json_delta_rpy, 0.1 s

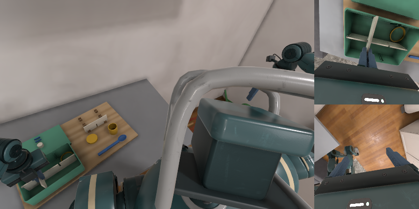R 330 -453 276, 0 0 -100, 0 -100 0, 110. L 241 454 92, -1 0 -100, 48 -87 0, 3. Base. Camera -34 143 725, 64 -22 -74, -24 -97 9

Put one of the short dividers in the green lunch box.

{"left": {"position": {"x": -0.2, "y": 0.2, "z": -10.0}, "grip": 0.00}}
